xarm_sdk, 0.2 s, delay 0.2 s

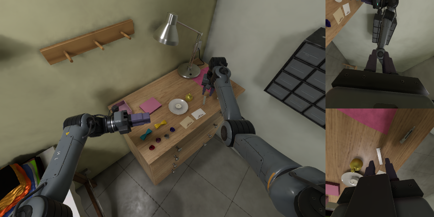R 540 -623 70, 0 0 -100, -81 -59 0, 32. L 518 -190 228, -43 -90 0, 0 0 100, 20. Base. Head -37 55. Camera 218 -44 756, 46 -35 -81, -60 -80 0
right.set_servo_cartesian([540.0, -623.0, 70.1, -179.9, 0.0, -53.9])
right.set_gripper_position(287)
left.set_servo_cartesian([518.0, -190.1, 228.2, 90.2, 0.0, -25.6])
left.set_gripper_position(185)
base.move(0.0, 0.0, 0.0)
head.move(-37.1, 54.5)

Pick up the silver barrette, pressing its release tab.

right.set_servo_cartesian([540.1, -623.3, 44.9, -179.9, 0.0, -53.9])
left.set_servo_cartesian([518.3, -189.5, 202.8, 90.2, 0.0, -25.6])
base.move(-0.1, 0.1, 0.0)
head.move(-37.0, 54.5)
